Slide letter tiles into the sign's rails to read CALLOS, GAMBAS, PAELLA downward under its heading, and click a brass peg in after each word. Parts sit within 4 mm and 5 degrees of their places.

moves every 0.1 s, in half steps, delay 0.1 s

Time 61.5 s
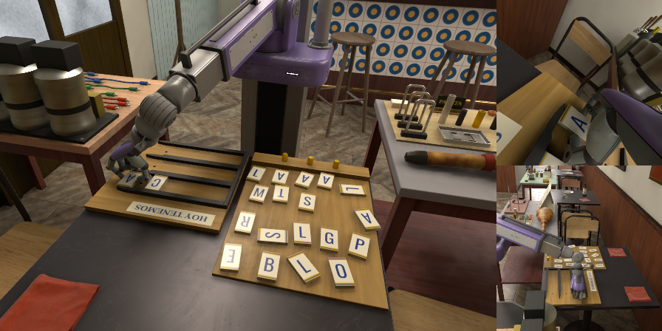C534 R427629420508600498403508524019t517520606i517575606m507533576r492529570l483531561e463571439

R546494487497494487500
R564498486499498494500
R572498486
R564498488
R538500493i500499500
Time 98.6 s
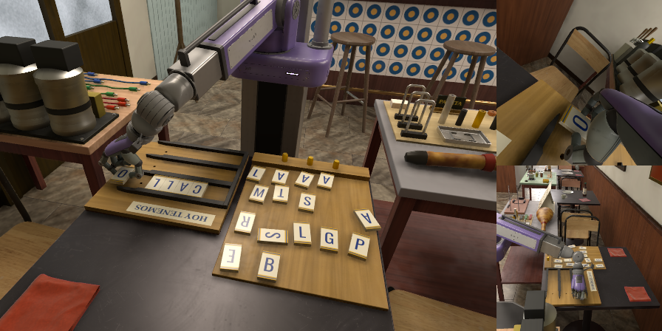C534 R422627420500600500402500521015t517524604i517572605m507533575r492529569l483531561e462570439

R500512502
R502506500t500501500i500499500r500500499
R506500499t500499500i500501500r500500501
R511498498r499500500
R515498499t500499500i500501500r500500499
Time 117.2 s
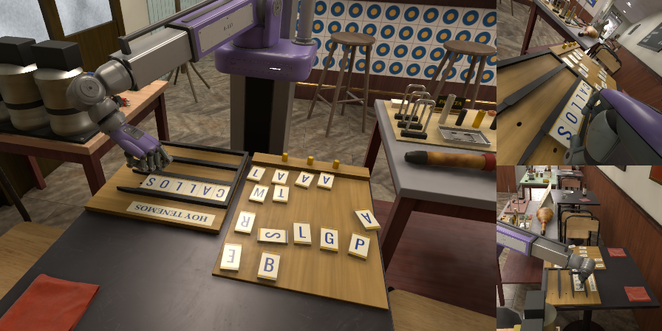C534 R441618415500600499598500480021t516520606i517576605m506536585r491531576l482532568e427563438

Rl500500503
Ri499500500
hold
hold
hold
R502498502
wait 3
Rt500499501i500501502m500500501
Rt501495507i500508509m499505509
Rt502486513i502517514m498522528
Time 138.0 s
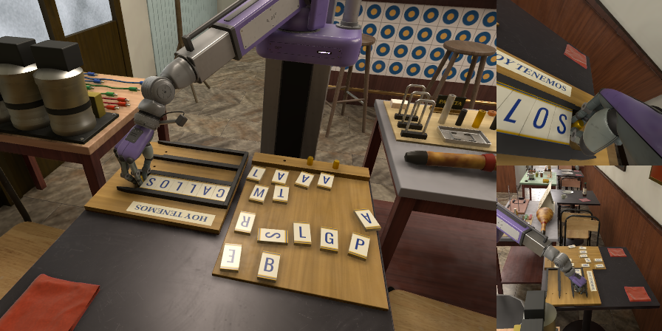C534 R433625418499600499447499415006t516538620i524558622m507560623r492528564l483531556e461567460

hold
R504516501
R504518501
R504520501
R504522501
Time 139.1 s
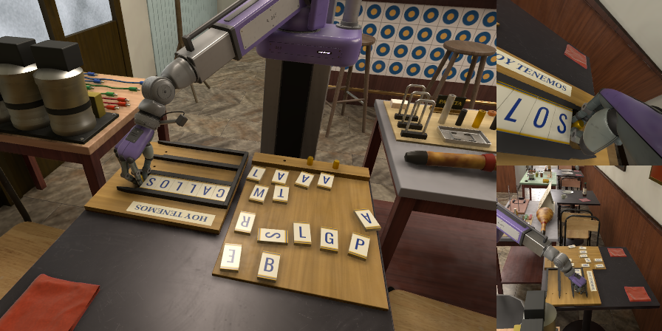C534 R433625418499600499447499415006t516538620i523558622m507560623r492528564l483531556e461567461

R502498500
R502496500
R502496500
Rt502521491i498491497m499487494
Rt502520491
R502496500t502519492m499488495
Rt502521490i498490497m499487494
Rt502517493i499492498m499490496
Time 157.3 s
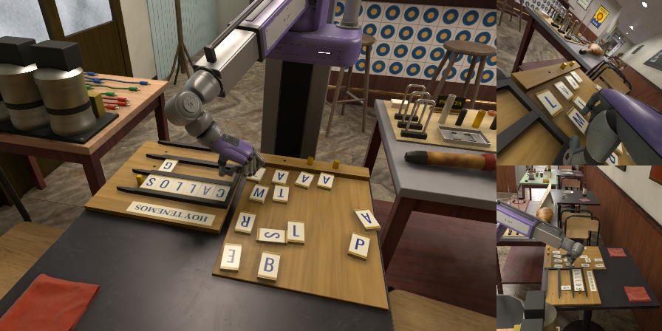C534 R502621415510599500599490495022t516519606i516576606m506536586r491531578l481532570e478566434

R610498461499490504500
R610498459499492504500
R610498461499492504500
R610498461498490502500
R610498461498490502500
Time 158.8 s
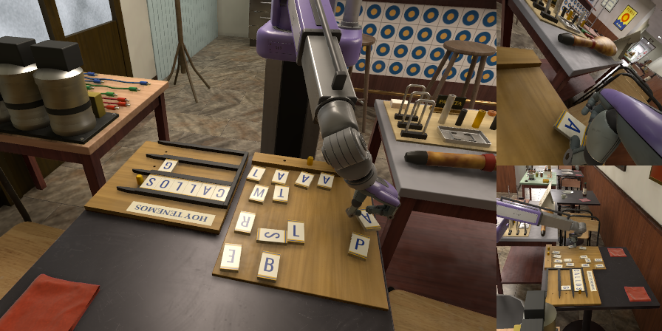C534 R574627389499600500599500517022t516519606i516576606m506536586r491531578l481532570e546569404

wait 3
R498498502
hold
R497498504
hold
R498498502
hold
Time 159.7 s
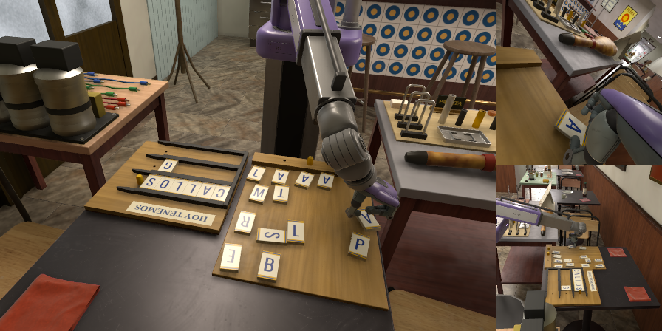C534 R574627389500600500599500517022t516519606i516576606m506536586r491531578l481532570e546569404

R500504502
R500516502498500502500
R500522502497500504500
R500522500
R500518500
R498514502
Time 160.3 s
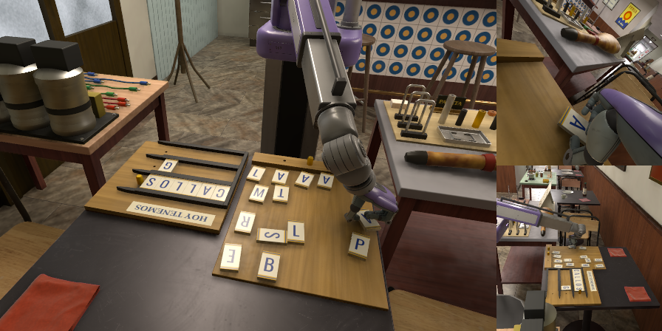C534 R574631389498600499599502517022t516519606i516576606m506536586r491531578l481532570e547572405

R498508502
Rt500501499i500498499
R500504502t501504499i501494500
Rt501504499
Rt501504499i501495500
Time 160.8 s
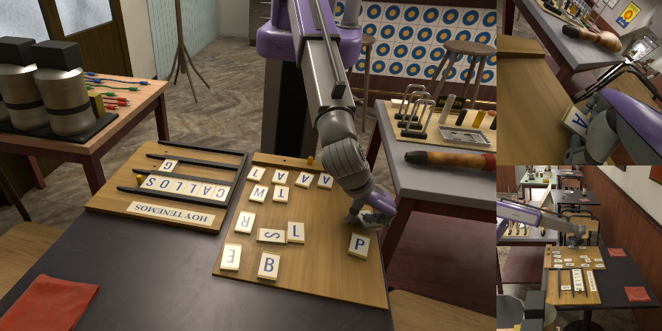C534 R574633389498600499599502517020t516521605i517574605m506536586r491531578l481532570e547574404

Rt500502500i500498500
Rt500502500i500497499m500500499r500499498l501500499
Rt500503499i500496498m500498496r500499496l502499496
R498500502
Rm500498496r500499496l501499496
Rm500498496r500499496l501499496
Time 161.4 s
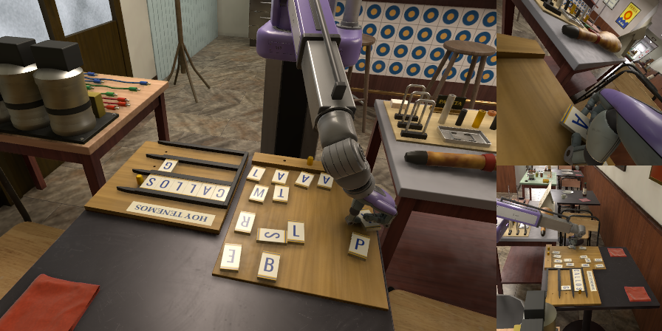C534 R574633389498600499599502517015t516523604i517572605m506534583r491530575l483531566e547574404

Rm500498496r500499496
Rm500499496r500499496l501500497
Rm500500497r500499496
R500498502
R500490502m500500498r500500497
R498482502
R495474503
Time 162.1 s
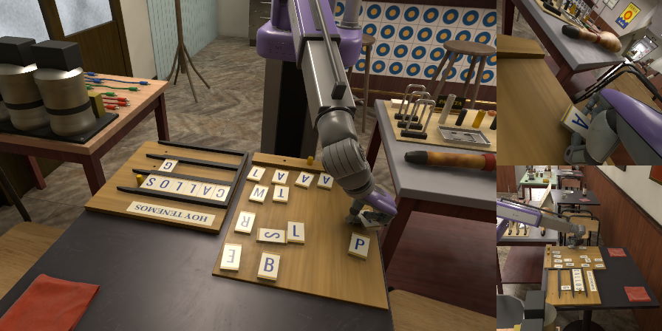C534 R574633389498600499599502517014t517523604i517572605m507533577r492529570l483531561e547573405

R491468504
R471458511500502500500
R445452519500504500500
R416460530500506498500
R399472535500508498500
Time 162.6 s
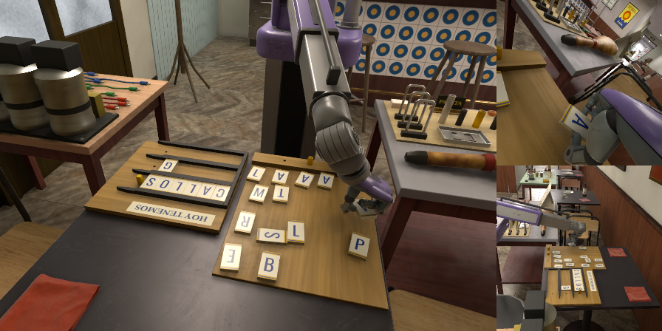C534 R568624391498600499599502515014t517523604i517572605m507533576r492529569l483531561e542566407

R388484539500508500500
R386492540502508500500
R386498538502508500500
R386500538500508500500
R384500540500508502500
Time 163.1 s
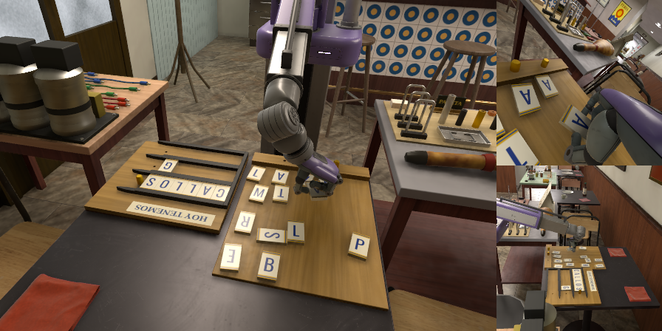C534 R541620400500600500600501508014t517523604i517572605m507533576r492529569l483531561e518563418

R386500540502508502500
R386500538502508502500
R386500538500508500500
R386500540500508500500
R386500540502508500500
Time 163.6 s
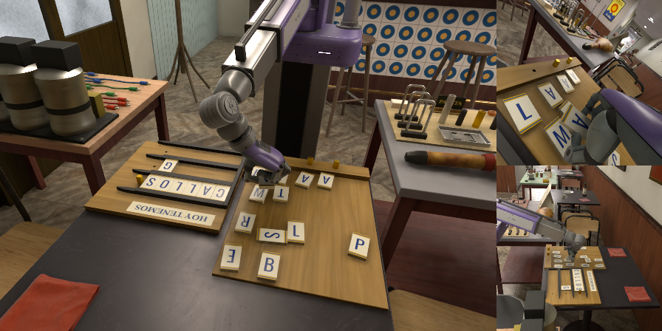C534 R511620410500600499600500500014t517523604i517572605m507533576r492529569l483531561e493563429

R384500538502508502500
R386500538502508502500
R384498538500508502500
R384498538500508500500
R386500538502508500500
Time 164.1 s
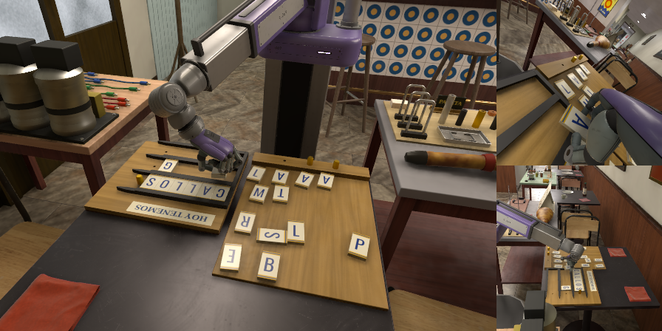C534 R482621420500600499600500493014t517523604i517572605m507533576r492529569l483531561e468563438

R384500540502508500500
R384500538500508502500
R386500538500508502500
R386500538502508502500
R386502538502508500500
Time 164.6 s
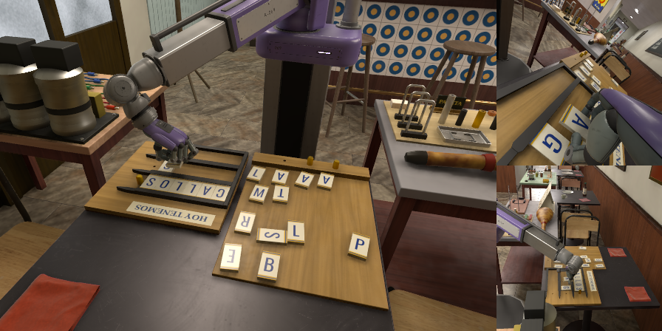C534 R453621430500600499599499486014t517523604i517572605m507533576r492529569l483531561e442564447

R395510536500506500500
R406520532500506502500
R432526523502504502500
R460524514502504500500
R485516505
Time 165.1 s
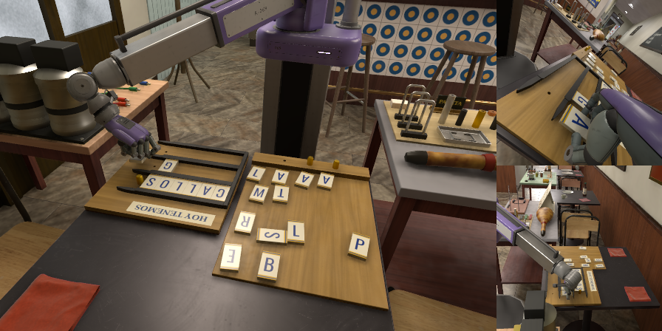C534 R427624438501600499598499480014t517523604i517572605m507533576r492529569l483531561e419567454

hold
hold
R502498500500500502500
hold
hold
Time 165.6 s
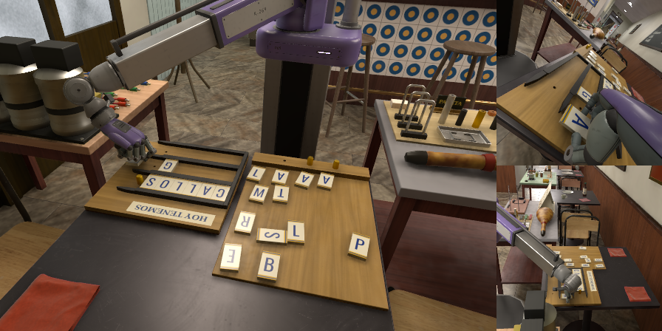C534 R425627439500600500598500479014t517523604i517572605m507533576r492529569l483531561e417569455

R500498502
hold
R500500502
R502508500
R502512500
R502512500
R502508500t500501500i500498500
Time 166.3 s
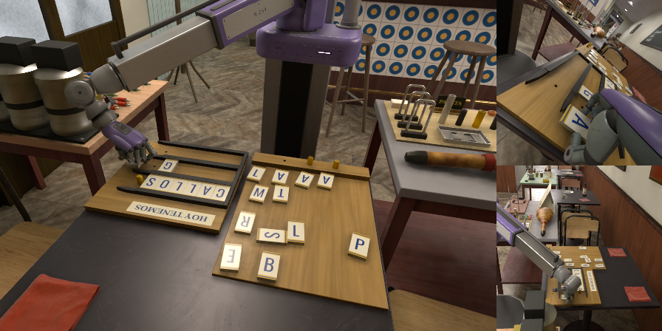C534 R425629439500600500598500479014t517523604i517572605m507533576r492529569l483531561e417571455

R504504501t501500500i500499500r500500501l501500500
R510500500t500499500i500501500r500500501l500500501
R515498499r500500499l499500500
R519496498499500494500t499499500i500501499r500500499l499500500
R521492496497498485500t499498501i500501500l501500500
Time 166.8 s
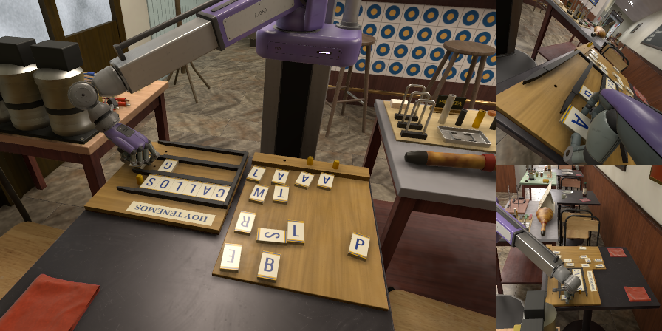C534 R427630438500600500598500479016t517522604i517573605m507533576r492529570l483531561e418572455

R523492497495498476500t499497501i499502500l501500500
R523492497495500474500t500498501i500502500
R534494495496500479500
R557496489
R570498488499500496500
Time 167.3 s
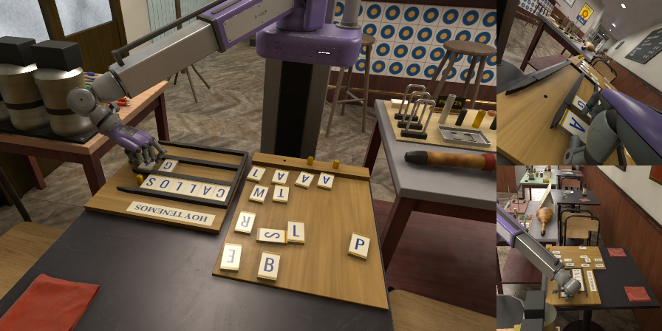C534 R435628437518598496596482480020t516520605i517576605m507533576r492529570l483531561e417575455

R572498486
R553498490
R526498495
hold
hold
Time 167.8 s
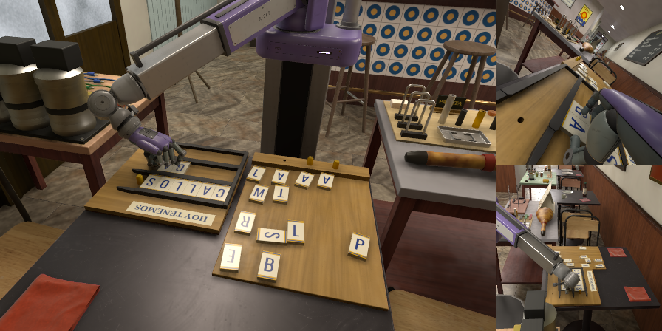C534 R448628434519598496596481480020t516520606i517576605m507533576r492529570l483531561e429576453

hold
Rm500501504r500501503l500500502
R502500502m500502507l500501506
Rm500503508r499502506
R502500500m500502506r499501503l500500503
Rr500501503l500500502
Rl500501502
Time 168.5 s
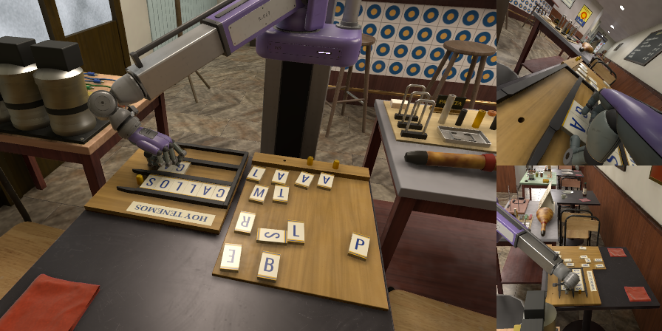C534 R448628434519598496596480480021t516520606i517576605m507535584r491531575l483531566e429576453

hold
R502496500l500501503
R504482501
R511468498500500502500
R537464487501502504500
R568468475501504506500m500500501r499500500
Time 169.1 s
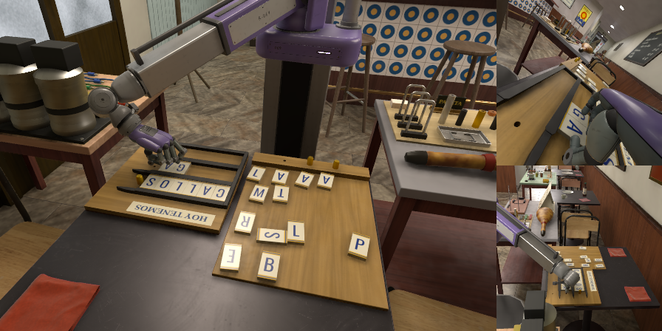C534 R449625434519598496596481480021t516520606i517576605m507536585r492531577l482532569e431573453

R593476466503504507500m500501501l500500501
R601486465502504509500m500501501l500500502
R603494464500504508500
R606498462500504508500m500500501l500501501
R606498462500504508500r501500500
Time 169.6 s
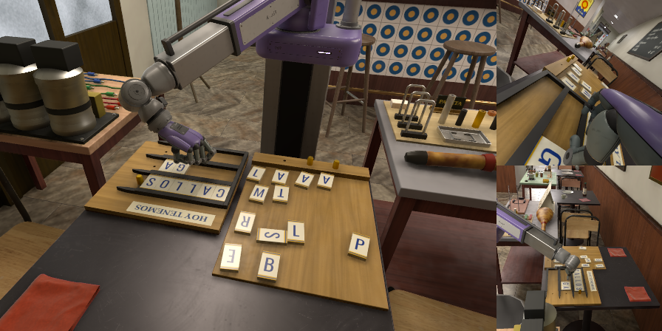C534 R471620426511599497596488476021t516520606i517576605m507536586r491532578l482532570e454566448

R606498462500504508500
R606500462501504506500
R604504462503504507500
R597514467503504507500r499500500
R584522470501504506500
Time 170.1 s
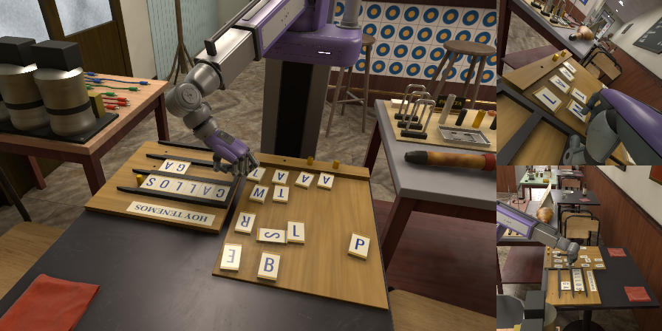C534 R498621416504600499596496473021t516520606i517576605m507536587r492532578l482533570e480564440

R555528481
R531526490498502502500
R511516496
hold
hold
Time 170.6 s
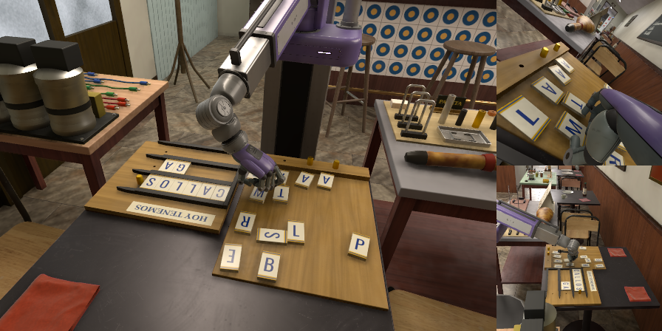C534 R511627411500600500596500471021t516520606i517576605m507536587r491532578l482533570e493568437

hold
R500500502
hold
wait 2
R498506500502500500500
R496512497
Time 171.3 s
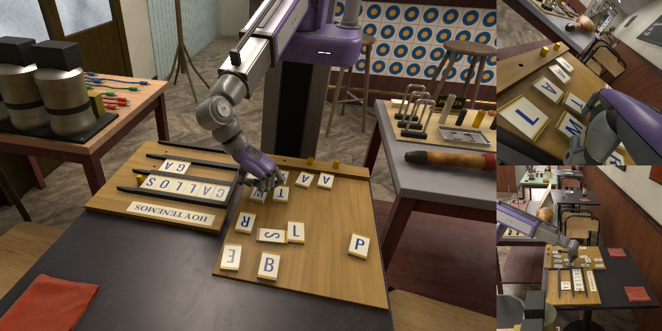C534 R511627411500600499596500471021t516520606i517576605m507536587r491532578l482533570e493568437

R496516499
R498516502
R500518502
R500518500
R500514500
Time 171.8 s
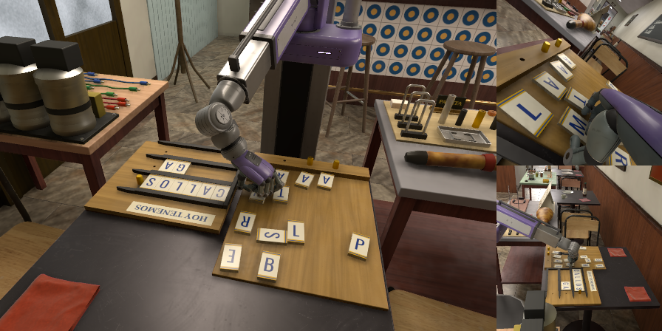C534 R510631410500600500596500471021t516520606i517576605m507536587r491532578l482533570e492572436

R500510502t500502499i500499500
Rt500504499i500496501
R500504502t501504499
Rt501504499
R498502502t501504499i501496500
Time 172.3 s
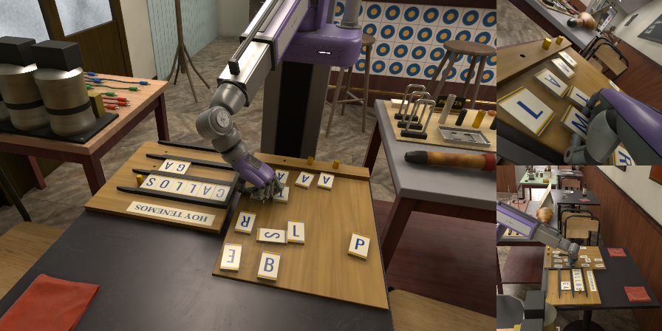C534 R511633410500600500596500471018t516523605i517575605m507536587r491532578l482533570e492573436

Rt500499500i500499500
Rt500501500i501497499m500499498r500499497l501499499
Rm500498496r500499496l501499496
Rt500503499i500496499m500498496l502499496
Rm500498496r500499496l502499496
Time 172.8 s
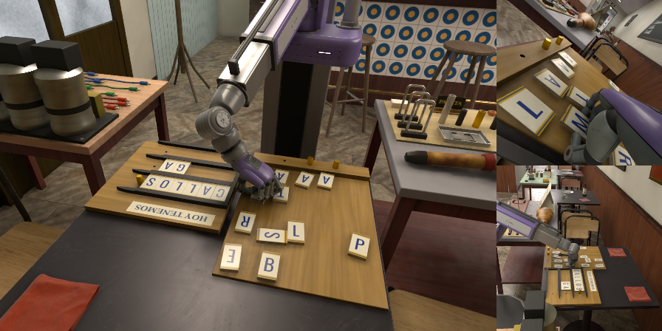C534 R510633410500600500596500471016t517524604i517574604m507535585r491531577l482532569e492573436

R500494502i500497500m500498496r500499496l501500496
R500484502m500499496r500499496l501500497
R498474502500502500500m500499496r500499496l501500497
R495470503500504500500i500496499r500499496
R487468505500512500500m500500497r500499496
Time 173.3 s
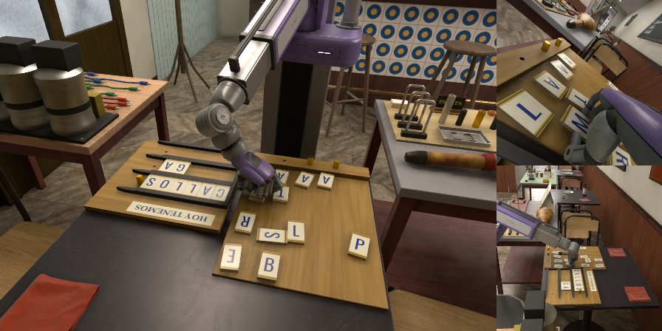C534 R510630410500600500595500470014t517524604i517573605m507533579r491530572l483531563e492571436

R478464508500522500500
R469468512500532500500
R462474515500538500500
R460482514500540500500
R460486514500542500500
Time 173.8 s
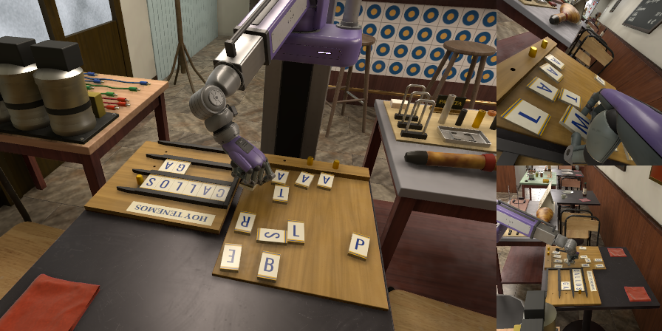C534 R504623412500600501587500451014t517524604i517573605m507533576r492529569l483531561e489564444

R460490514500540502500
R460494514500540502500
R462496515500540500500
R462498517500540500500
R462498515500540502500
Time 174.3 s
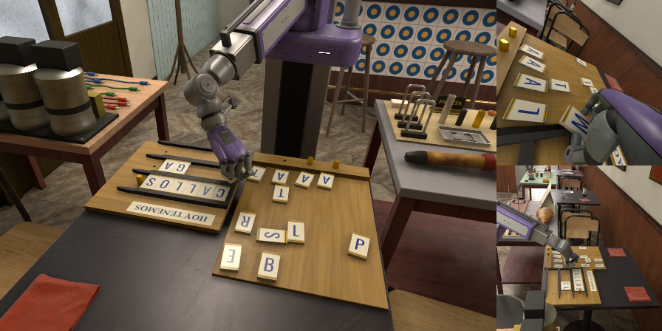C534 R494621416501600501563500422014t517524604i517573605m507533576r492529569l483531561e486562455

R460498514500540502500
R460498514500540502500
R460498514500540502500
R462498515500540500500
R462498515500540500500
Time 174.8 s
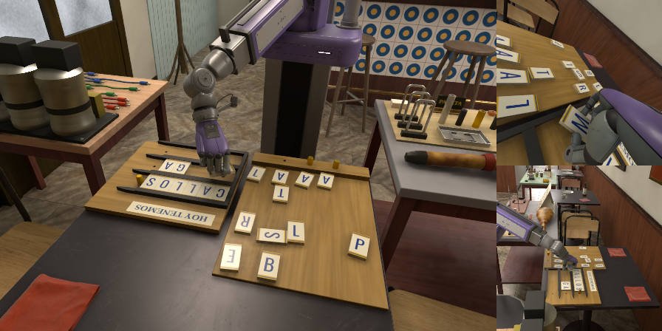C534 R484621420500600501532500405014t517524604i517573605m507533576r492529569l483531561e485561464

R462500515500540502500
R460500514500540502500
R462498515500540502500
R462498515500540500500
R463498513502540500500
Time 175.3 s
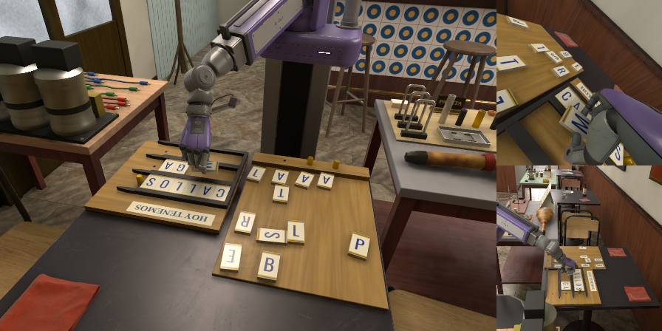C534 R474621423501600500496500400014t517524604i517573605m507533576r492529569l483531561e485561469

R461498512502540502500
R460498514500540502500
R462500515500540502500
R460500514500540502500
R460498514502540502500
